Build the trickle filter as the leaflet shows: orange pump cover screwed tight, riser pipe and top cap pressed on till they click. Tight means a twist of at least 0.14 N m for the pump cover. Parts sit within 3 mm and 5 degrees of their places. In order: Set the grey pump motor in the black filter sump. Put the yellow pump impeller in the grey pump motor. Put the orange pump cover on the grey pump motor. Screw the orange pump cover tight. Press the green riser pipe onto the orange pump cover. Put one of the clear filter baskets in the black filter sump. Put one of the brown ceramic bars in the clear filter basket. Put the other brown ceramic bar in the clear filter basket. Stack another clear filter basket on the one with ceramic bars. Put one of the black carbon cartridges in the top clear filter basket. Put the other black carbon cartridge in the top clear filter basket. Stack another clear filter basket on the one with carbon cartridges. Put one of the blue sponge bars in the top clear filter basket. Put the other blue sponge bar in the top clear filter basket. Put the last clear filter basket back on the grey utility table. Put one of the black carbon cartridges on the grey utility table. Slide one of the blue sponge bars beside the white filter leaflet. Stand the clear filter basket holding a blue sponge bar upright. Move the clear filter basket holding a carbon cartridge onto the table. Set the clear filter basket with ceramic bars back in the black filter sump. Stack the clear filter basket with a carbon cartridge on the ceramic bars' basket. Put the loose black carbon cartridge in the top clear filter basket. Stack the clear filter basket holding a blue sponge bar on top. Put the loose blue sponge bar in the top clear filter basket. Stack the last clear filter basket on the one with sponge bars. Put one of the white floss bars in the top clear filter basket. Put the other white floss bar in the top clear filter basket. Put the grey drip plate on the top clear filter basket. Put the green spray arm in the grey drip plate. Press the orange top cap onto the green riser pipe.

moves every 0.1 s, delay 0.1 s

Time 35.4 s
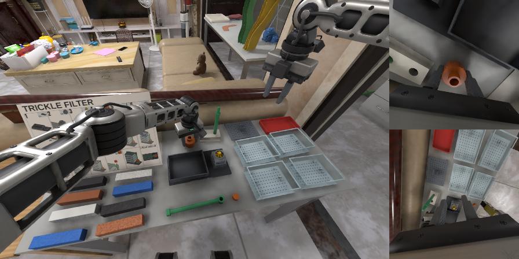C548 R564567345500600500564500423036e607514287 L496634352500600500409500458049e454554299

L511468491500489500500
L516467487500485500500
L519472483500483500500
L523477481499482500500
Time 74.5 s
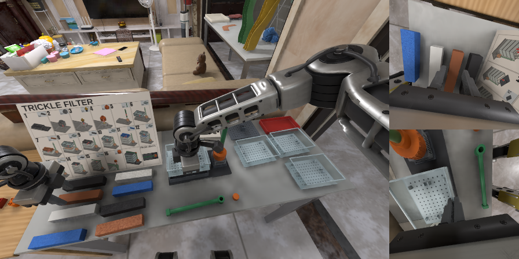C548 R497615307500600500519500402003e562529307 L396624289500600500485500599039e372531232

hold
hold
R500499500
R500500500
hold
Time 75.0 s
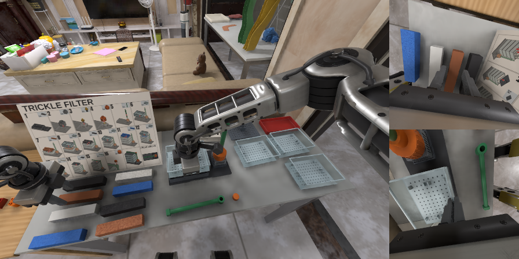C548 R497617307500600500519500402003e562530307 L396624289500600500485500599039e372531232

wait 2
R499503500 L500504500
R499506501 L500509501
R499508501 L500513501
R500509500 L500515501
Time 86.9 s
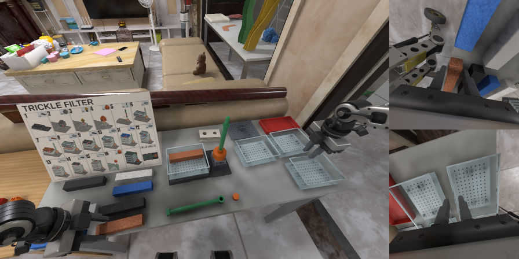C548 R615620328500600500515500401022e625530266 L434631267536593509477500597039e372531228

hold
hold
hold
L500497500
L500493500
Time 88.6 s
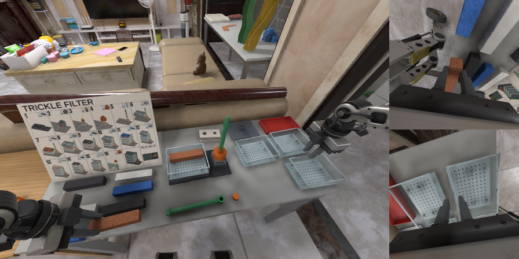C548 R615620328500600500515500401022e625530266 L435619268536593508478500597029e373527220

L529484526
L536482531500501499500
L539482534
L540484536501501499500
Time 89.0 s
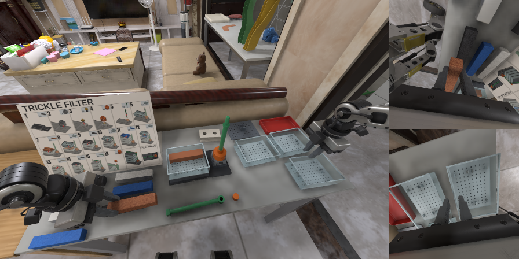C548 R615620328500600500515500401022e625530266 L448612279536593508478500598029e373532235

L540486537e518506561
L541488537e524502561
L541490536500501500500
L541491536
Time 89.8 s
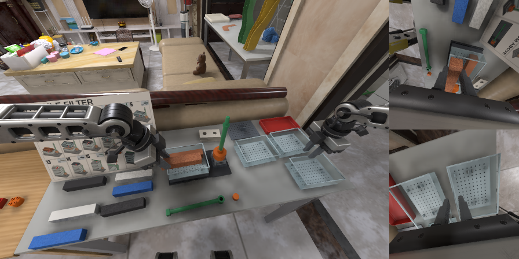C548 R615620328500600500515500401022e625530266 L481604310537593507481500598029e394536281

L507510506
L501509501
hold
hold
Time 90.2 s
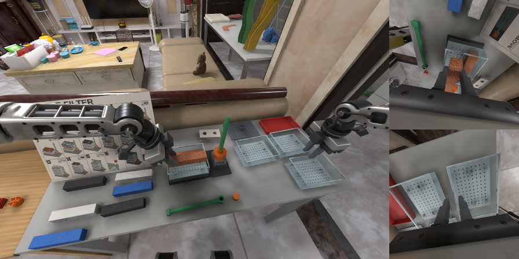C548 R615620328500600500515500401022e625530266 L485607313537593507481500598029e398538285

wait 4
L500504501500500501500
L501510501
L501517500
R500501500 L500521499500501500500
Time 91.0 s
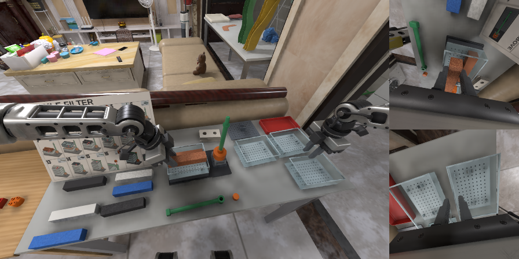C548 R615620328500600500515500401022e625530266 L485609313536593508481499598029e399539286

R500504499 L500520500e504506502
R501509499 L500516500
R501515499 L500511500
R500518500e496505507 L500508499
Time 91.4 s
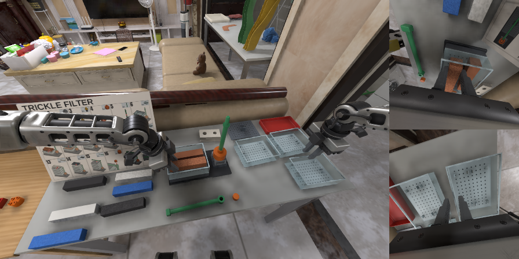C548 R615622328500600500515500401022e624530266 L485617313536593507482500598029e401542286

R500516500e496504507 L500507500
R500510500e497500505 L500506500
R500504500e499500501 L500503500
Re500501500
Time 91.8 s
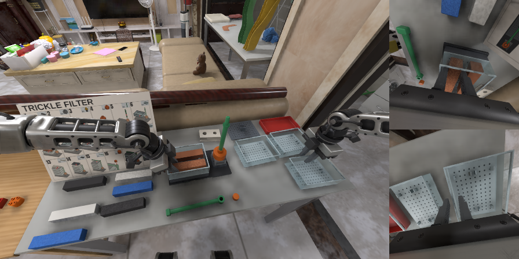C548 R615629328500600500515500401022e623532269 L485620313536593507482500598029e401544286

hold
R500500500500500500478
hold
hold
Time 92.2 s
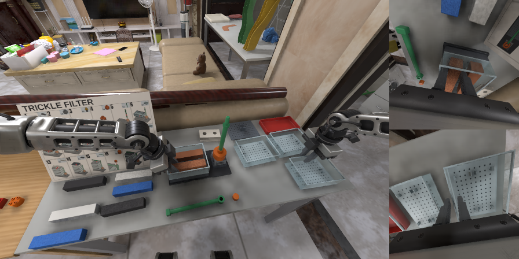C548 R615629328500600500515500401002e623532269 L485621313536593507482500598029e401544286

hold
hold
R500496500
R500491500
R500482500
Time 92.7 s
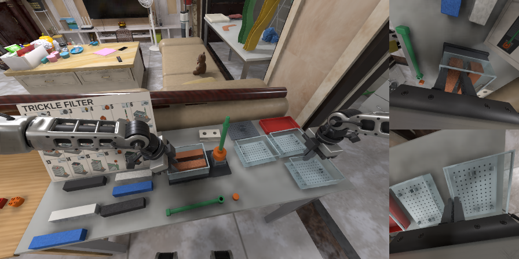C548 R615628328500600500515500401003e623532269 L485621313536593507482500598029e401544286

R500475500
R500472500
R499473500
R500479500
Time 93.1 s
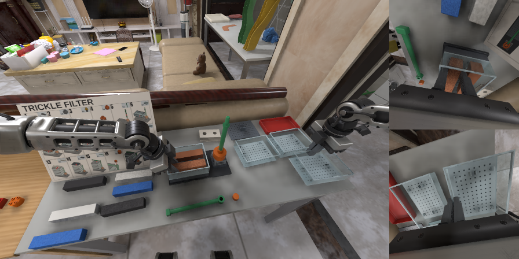C548 R615617328500600500515500401003e625529265 L485621313536593507482500598029e401544286

R500487500
hold
R500498500
hold
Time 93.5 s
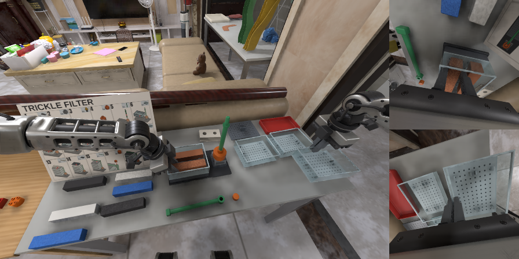C548 R615613328500600500515500401003e626528263 L485621313536593507482500598029e401544286

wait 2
R499500500 L500500500500500501515
R495499496
R489499490 L500499500500500500505
R480497480 L500494499
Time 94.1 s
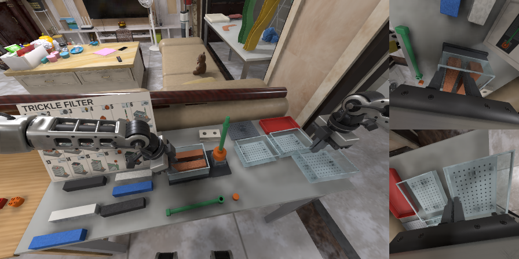C548 R614612327500600500515500401003e626527262 L485620313536593507482499598041e401544286

R471496471 L500488500
R464496465 L500479500
R461496462 L499473499
R460495461499499501500 L494477496500500502500
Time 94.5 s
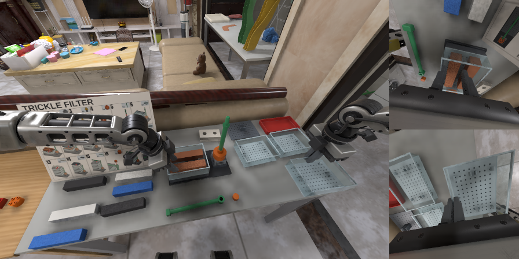C548 R601611314501600500515500401003e629528255 L485614313536593507482499598035e400542286

R460495462 L486487490499499504504
R458495464 L476494483498499505500
R455495467e499499507 L467499477498499507500
R452495474e495496523 L461501472498499509500
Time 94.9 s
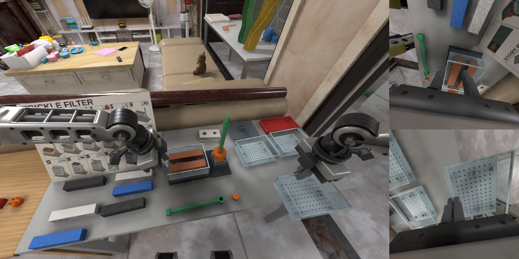C548 R583609298500600500516500401003e630529249 L477608307530595506481500598039e395537283

R449495482500499500500e488495537 L458502469498499510500
R447495490e479494551 L457501469498499510500
R445496496 L457503469497499511500
R445496500 L459511470497499511500
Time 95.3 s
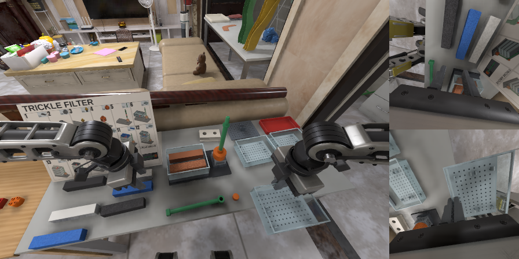C548 R561607291500600501517500401003e625526264 L459609294516599504479499598039e386534272

R445496502 L462520473497499510500
R445495507 L470527478498499509500e492504486
R446495512500499500500 L478529485499499507500
R449495519e451499536 L488524492499500504500
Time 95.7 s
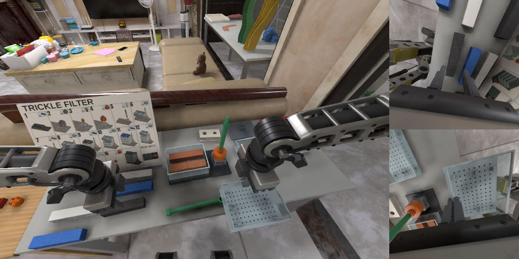C548 R537605293500600500517500401003e607526289 L445618284502600501477499597039e380535262

R452495526e454498528 L496516496
R457495534500499501500e458497521 L500508500
R461496539
R463496542
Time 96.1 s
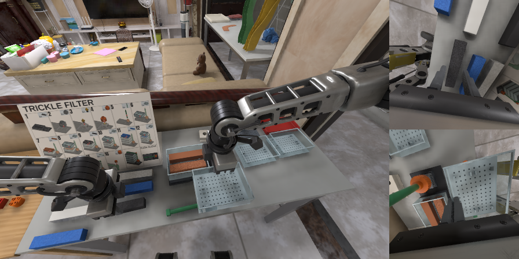C548 R516604305500600500518500402003e587526302 L443625282500600500478500597039e381538262

R464497542
R465496543
R467496542
R471499538500499500500
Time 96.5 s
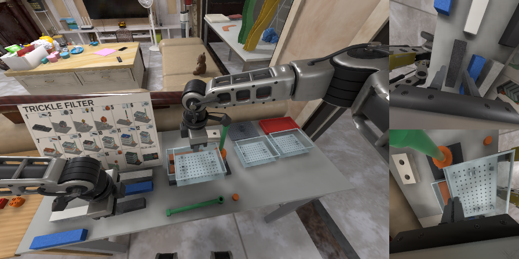C548 R501602323500600500518499402003e570528306 L443625282500600500478500597039e381538262

R476502530
R486508518
R495511509
R500509503
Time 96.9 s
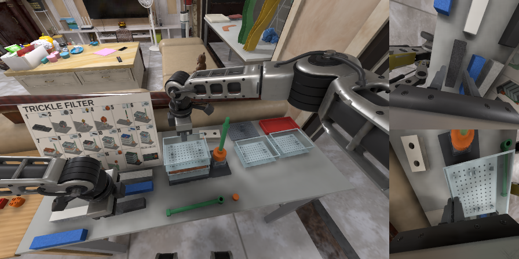C548 R492604333500600499519499402003e557531307 L443625282500600500478500597039e381538262

hold
hold
hold
hold
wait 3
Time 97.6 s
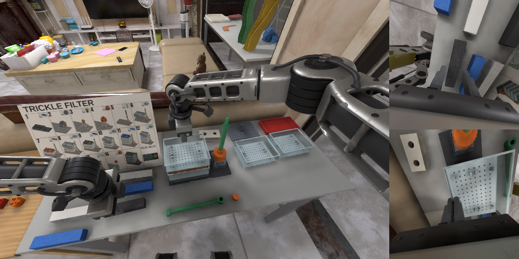C548 R492606334500600500519500402003e556532307 L443625282500600500478500597039e381538262

R501503500 L500504500
R501507500 L500508500
R501509499 L500513500
R500508499 L501516500
R500507500 L501514500
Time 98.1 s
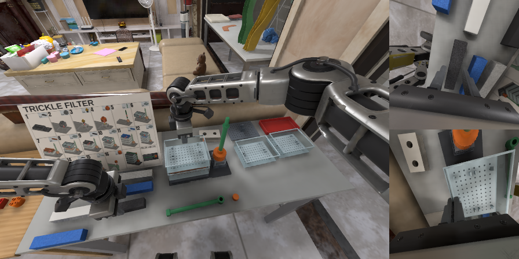C548 R492608334500600500519499402003e556534307 L443628282500600500478500597039e381540263

R500505501 L500509500
R500503500
L500501500
L500500501500500500461
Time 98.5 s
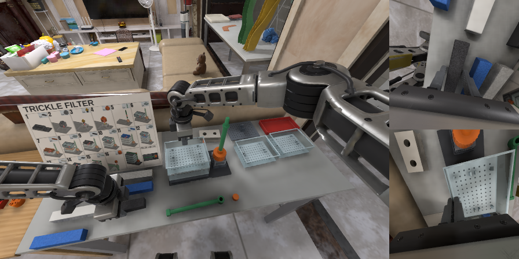C548 R492611334500600500519500402003e556535307 L443632282500600500477500597039e382542264

hold
L500500500
hold
L500499500
L500495500
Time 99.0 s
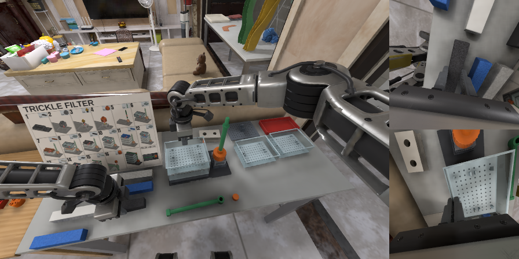C548 R492611334500600500519500402003e556535307 L443632283500600500477500597028e382542265

L500489500
L500481500
L500476500
L500479500
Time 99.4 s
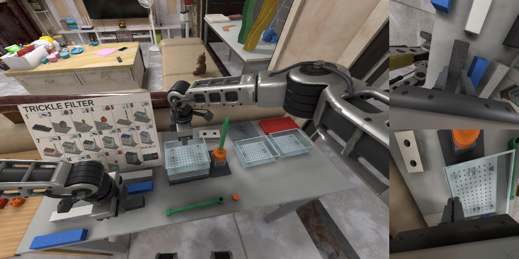C548 R492611334500600500519500402003e556535307 L443628282500600500477500597028e381540263

L500486501
L500493500
hold
hold
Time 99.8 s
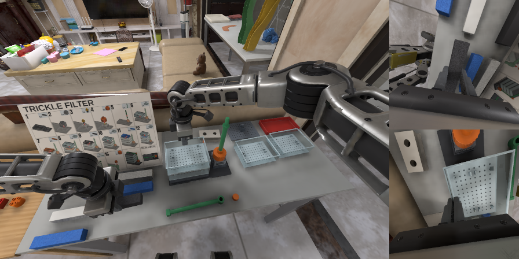C548 R492611334500600500519500402003e556535307 L443621282500600500478500597028e380537261

hold
R500501500500500500514
hold
R500501500
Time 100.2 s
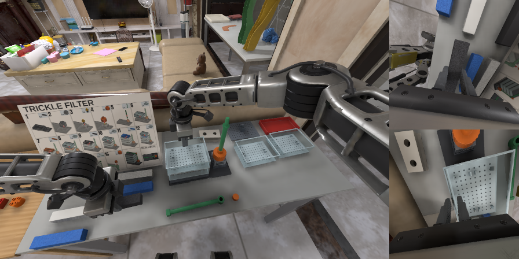C548 R492611334500600500519500402017e556535307 L443621282500600500477500597028e380537261

hold
R500497500
R500491500
R501482501 L502497502
R503472502 L504492504
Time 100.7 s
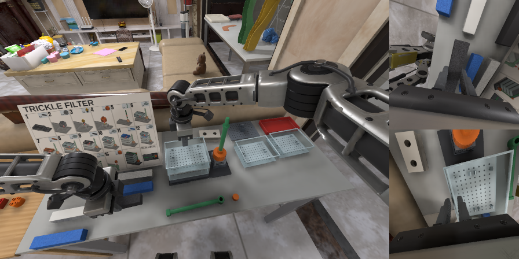C548 R492609334500600500519500402017e556534307 L443621282500600500477500597028e380537261

R511474508 L509483508
R522485516 L515472513
R532498524500499500505 L520464517
R539505528 L523459519500501500500e514483525
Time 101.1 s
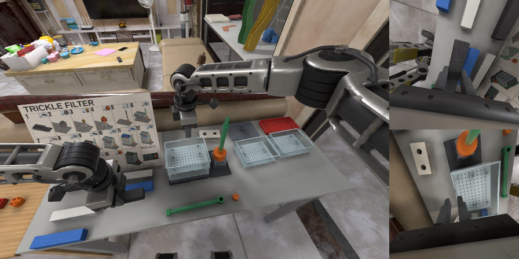C548 R497600338500600500519500402017e561529308 L446614286500600500477500597028e382535265

R543509527 L526460522e519480530
R545510524 L530464526500501500500
R547510518500499500500 L535473529
R549511511 L538484532500501500500
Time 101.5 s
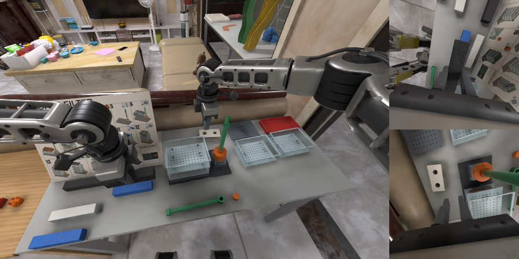C548 R515602349500600500520500402022e571530306 L458596295500600500479500598028e389527277

R550512503500499500500e534500490 L540492535500501500500
R550511497 L541497535
R549510491 L541499535
R548511483500499500500 L541500535501501500500
